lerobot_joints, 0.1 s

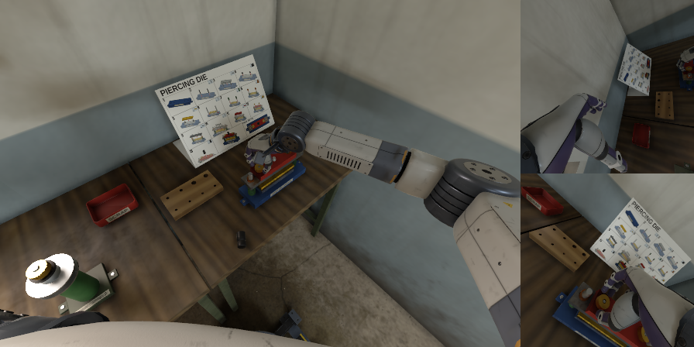R joints 71 15 -86 82 61 -50 17, 583 86 992, 2 1 -100, 59 81 2, 32, tips 15 23 124, 24 70 125, 6 70 125, -10 40 63, -22 40 56. L joints -1 86 58 103 92 -110 11, 358 515 1380, 0 0 -100, -100 0 0, 96, tips 15 12 123, 21 -106 124, 4 -106 125, -13 -107 122, -28 -104 102. Torso joints 812. Base. Head 9 51. Camera 126 11 1519, 63 10 -77, 16 -99 0
{"right_j1.pos": 71.4, "right_j2.pos": 15.2, "right_j3.pos": -85.6, "right_j4.pos": 82.4, "right_j5.pos": 61.0, "right_j6.pos": -50.1, "right_j7.pos": 17.3, "right_grip.pos": 33, "right_thumb_x.pos": 15.0, "right_thumb_y.pos": 23.2, "right_thumb_z.pos": 124.3, "right_index_x.pos": 24.2, "right_index_y.pos": 70.3, "right_index_z.pos": 125.1, "right_middle_x.pos": 6.1, "right_middle_y.pos": 70.4, "right_middle_z.pos": 125.0, "right_ring_x.pos": -9.9, "right_ring_y.pos": 40.3, "right_ring_z.pos": 63.1, "right_little_x.pos": -22.0, "right_little_y.pos": 39.6, "right_little_z.pos": 56.0, "left_j1.pos": -0.6, "left_j2.pos": 86.2, "left_j3.pos": 57.5, "left_j4.pos": 103.1, "left_j5.pos": 91.6, "left_j6.pos": -110.0, "left_j7.pos": 10.6, "left_grip.pos": 100, "left_thumb_x.pos": 15.0, "left_thumb_y.pos": 12.0, "left_thumb_z.pos": 123.1, "left_index_x.pos": 21.1, "left_index_y.pos": -105.7, "left_index_z.pos": 124.2, "left_middle_x.pos": 4.0, "left_middle_y.pos": -106.2, "left_middle_z.pos": 125.3, "left_ring_x.pos": -12.5, "left_ring_y.pos": -106.9, "left_ring_z.pos": 121.5, "left_little_x.pos": -28.1, "left_little_y.pos": -104.4, "left_little_z.pos": 102.2, "t1.pos": 812.4, "forward.pos": 0.0, "left.pos": 0.0, "turn_left.pos": 0.0, "pan.pos": 8.9, "tilt.pos": 50.6}

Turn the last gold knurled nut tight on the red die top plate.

{"right_j1.pos": 71.5, "right_j2.pos": 13.9, "right_j3.pos": -83.7, "right_j4.pos": 74.0, "right_j5.pos": 83.4, "right_j6.pos": -49.7, "right_j7.pos": -19.2, "right_grip.pos": 33, "right_thumb_x.pos": 15.0, "right_thumb_y.pos": 23.3, "right_thumb_z.pos": 124.3, "right_index_x.pos": 24.3, "right_index_y.pos": 70.2, "right_index_z.pos": 125.0, "right_middle_x.pos": 6.1, "right_middle_y.pos": 70.1, "right_middle_z.pos": 125.1, "right_ring_x.pos": -9.9, "right_ring_y.pos": 40.3, "right_ring_z.pos": 65.1, "right_little_x.pos": -21.6, "right_little_y.pos": 39.6, "right_little_z.pos": 57.3, "left_j1.pos": -0.7, "left_j2.pos": 86.2, "left_j3.pos": 57.5, "left_j4.pos": 103.1, "left_j5.pos": 91.6, "left_j6.pos": -109.9, "left_j7.pos": 10.5, "left_grip.pos": 100, "left_thumb_x.pos": 15.0, "left_thumb_y.pos": 12.0, "left_thumb_z.pos": 123.1, "left_index_x.pos": 21.1, "left_index_y.pos": -105.7, "left_index_z.pos": 124.2, "left_middle_x.pos": 4.0, "left_middle_y.pos": -106.2, "left_middle_z.pos": 125.3, "left_ring_x.pos": -12.6, "left_ring_y.pos": -106.9, "left_ring_z.pos": 121.5, "left_little_x.pos": -28.2, "left_little_y.pos": -104.4, "left_little_z.pos": 102.2, "t1.pos": 812.3, "forward.pos": 0.1, "left.pos": -0.2, "turn_left.pos": 0.0, "pan.pos": 8.9, "tilt.pos": 50.6}
